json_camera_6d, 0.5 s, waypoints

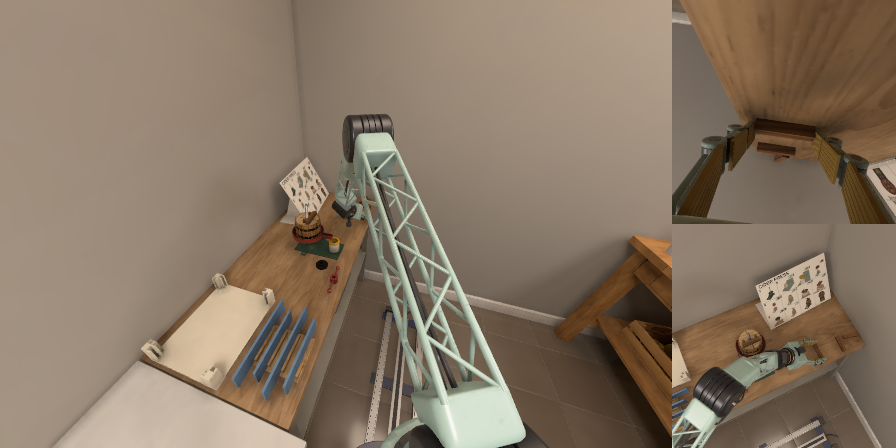R 126 -56 1374, 27 7 96, -94 -19 28, 94. Base. Head -20 36. Camera 1601, 0 -81 -58
{"arm": {"position": [0.126, -0.056, 1.374], "rotation": [-0.203, 0.979, -0.016, -0.942, -0.191, 0.277], "gripper": 0.094}, "base": [0.000, 0.000, 0.000], "head": [-0.351, 0.621]}

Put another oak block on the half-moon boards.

{"arm": {"position": [0.115, -0.078, 1.357], "rotation": [-0.187, 0.982, -0.018, -0.950, -0.177, 0.256], "gripper": 0.085}, "base": [0.000, 0.000, 0.000], "head": [-0.351, 0.621]}
